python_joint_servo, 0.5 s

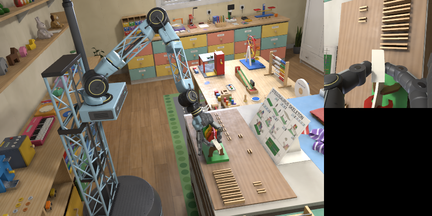R joints -25 53 -45 122 -44 -21 -136, 709 -194 182, 46 -31 -83, -89 -17 -42, 15, tips 0 -21 175, 30 102 174, 0 18 178, -30 96 176. Torso joints 619. Camera 612 -1371 1071, -12 87 -48, 99 7 -12
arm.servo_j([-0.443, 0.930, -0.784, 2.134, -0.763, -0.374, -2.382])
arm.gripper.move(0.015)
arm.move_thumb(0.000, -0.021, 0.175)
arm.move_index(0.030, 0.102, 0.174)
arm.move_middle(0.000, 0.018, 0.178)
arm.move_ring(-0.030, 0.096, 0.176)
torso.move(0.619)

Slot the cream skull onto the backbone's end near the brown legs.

arm.servo_j([-0.434, 0.949, -0.771, 2.124, -0.755, -0.365, -2.365])
arm.gripper.move(0.000)
arm.move_thumb(0.000, 0.008, 0.160)
arm.move_index(0.030, 0.108, 0.169)
arm.move_middle(0.000, -0.026, 0.152)
